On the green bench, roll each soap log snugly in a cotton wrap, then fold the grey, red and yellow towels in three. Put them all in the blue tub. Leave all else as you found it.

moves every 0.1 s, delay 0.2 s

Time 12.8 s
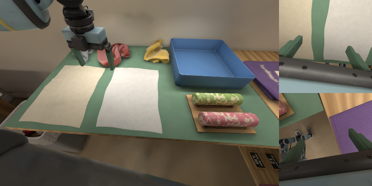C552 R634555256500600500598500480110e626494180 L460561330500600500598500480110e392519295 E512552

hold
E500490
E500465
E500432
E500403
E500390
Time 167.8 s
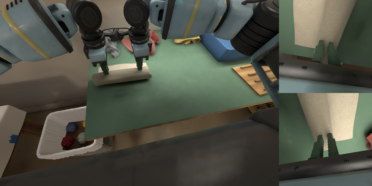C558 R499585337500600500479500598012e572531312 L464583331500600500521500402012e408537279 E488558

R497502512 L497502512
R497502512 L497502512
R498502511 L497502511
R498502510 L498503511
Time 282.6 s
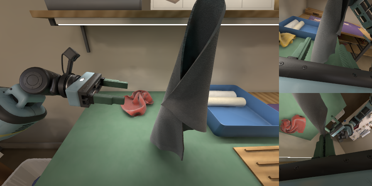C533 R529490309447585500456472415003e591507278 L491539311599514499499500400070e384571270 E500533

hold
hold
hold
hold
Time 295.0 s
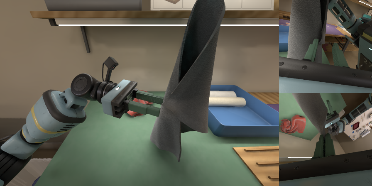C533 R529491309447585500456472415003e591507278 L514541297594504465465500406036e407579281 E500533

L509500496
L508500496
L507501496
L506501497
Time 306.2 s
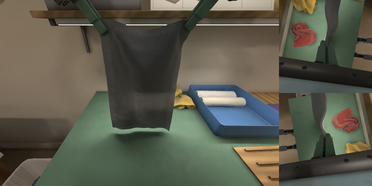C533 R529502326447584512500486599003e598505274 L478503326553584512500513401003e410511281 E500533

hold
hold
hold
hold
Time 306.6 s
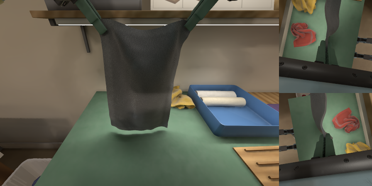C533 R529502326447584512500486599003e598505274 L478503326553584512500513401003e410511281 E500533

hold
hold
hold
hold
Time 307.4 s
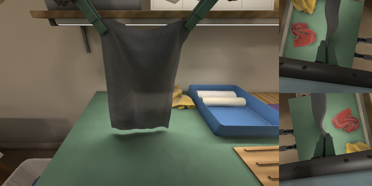C533 R529502326447584512500486599003e598505274 L478503326553584512500513401003e410511281 E500533

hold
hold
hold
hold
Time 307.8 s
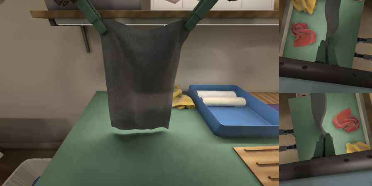C533 R529502326447584512500486599003e598505274 L478503326553584512500513401003e410511281 E500533

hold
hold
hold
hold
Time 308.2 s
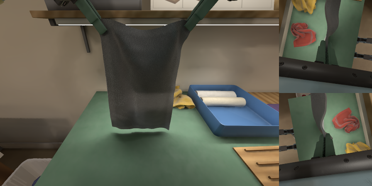C533 R529502326447584512500486599003e598505274 L478503326553584512500513401003e410511281 E500533

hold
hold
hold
R500500502501500500500 L500500502502500500500e497498498
R501501503503500500500 L499501503504500500500
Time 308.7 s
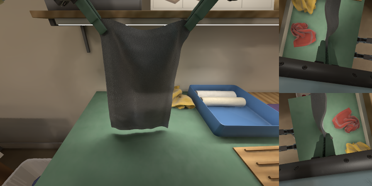C533 R529502326447584512500486599003e598505274 L478503326553584512500513401003e410511281 E500533

R501502504505501500500 L499501505506500500500
R501502506507501500500 L498502506507500500500
R502502507508500500500 L498502506508500500500
R502502507509500500500 L498502507509500500500
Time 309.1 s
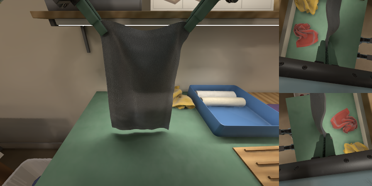C533 R529503327447583517500480598003e600506274 L477503328553583517500520402003e408512280 E500533

R502501507509500500500 L498502507509500500500
R502501507509500500500 L498502507509500500500
R501502508509500500500 L498502507509500500500
R501502508509501500500e509502495 L498502508509500500500
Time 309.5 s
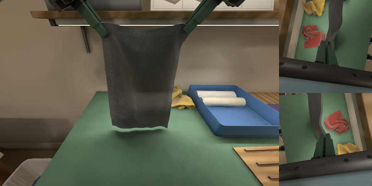C533 R530504331447580527499468595003e603508273 L476504331553580528500532405003e404514279 E500533

R502502507509500501500 L498501508509500500500
R502501506509500500500 L498501507508500500500
R502501507508500500500 L499502506508500500500
R501502506508500500500 L498502506508500500500
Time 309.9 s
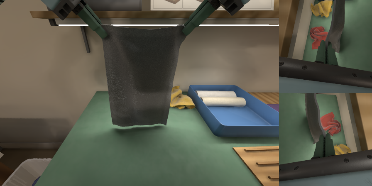C533 R531505334447576538500455589003e607509271 L476505334553576538500545410003e401516279 E500533

R501502505506500500500 L498501505506500500500
R501501504505500500500 L499501503504500500500
L500500502503500500500
L500500501
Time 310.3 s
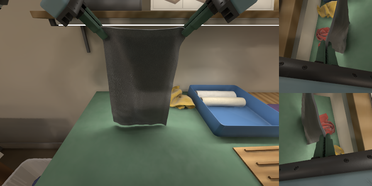C533 R531506336447572545500447585003e609511271 L475506336553572545500553415003e399518278 E500533

hold
hold
hold
hold
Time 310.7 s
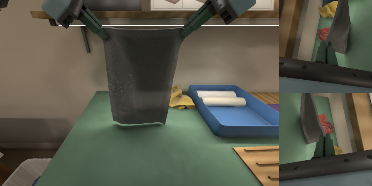C533 R531506336447571546499445584003e609511271 L475506337553571547500555416003e399518278 E500533

hold
hold
hold
E500511
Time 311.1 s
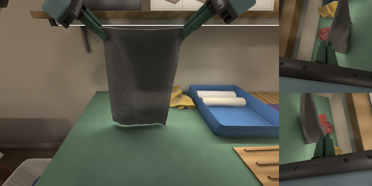C533 R531506336447571546499445584003e609511271 L475506337553571546500555416003e399518278 E500533

E500530
E500547
E500548
hold
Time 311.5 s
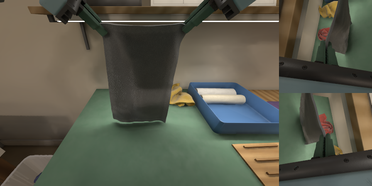C537 R531504337447571546499445584003e609510271 L475504337553571546500555416003e399517279 E500537

hold
hold
hold
hold
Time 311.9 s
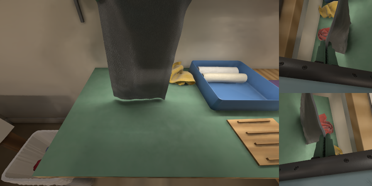C545 R531501338447571546499445584003e609507273 L475501338553571546500555416003e399514280 E500545

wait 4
R500500501
R500500502 L500500502 B498500500
R499500505 L500500505 B496500500
R499499506 L499500506e502497500 B493500500
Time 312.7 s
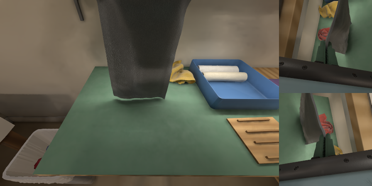C545 R531501339447571546500445584003e609507273 L475501339553571546500555416003e399514280 E500545

R499499508 L499500508 B491499500
R500499510 L498499510 B489499500
R500500513 L499499513 B488499500
R499500514 L499500514 B486499499
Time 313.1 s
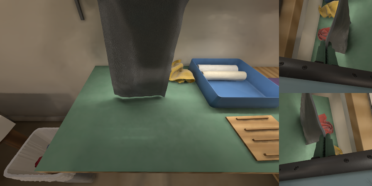C545 R531500342447571546499446584003e606506274 L475501342553571546500555416003e400513280 E500545

R498500515e492496503 L499500514 B485499499
R499500515e491497504 L499500515 B485499500
R499499514 L499500515 B485499500
R499500516 L499501515 B485499500
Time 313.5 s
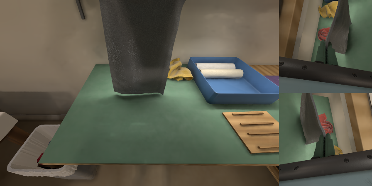C545 R530501348447571546499446584003e602506276 L474501348553571546500554416003e404513282 E500545

R499500515 L499500515 B486499500
R499500513 L499499513 B487499500
R499500512 L498500512 B488500500
R500500510 L499500509 B490500500
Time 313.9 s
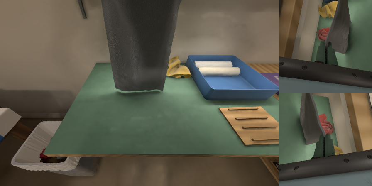C545 R530501354447571546499446584003e597505279 L474501355553571546500554416003e408512283 E500545

R499500508 L499500508 B492499499
R500500506 L499500506 B494499499
R501500504 L501500503
L500500501
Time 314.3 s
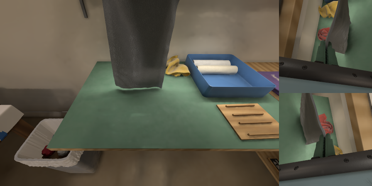C545 R530501358447571546499445584003e595505280 L473501358553571546500555416003e410512285 E500545

hold
R499500500
hold
hold
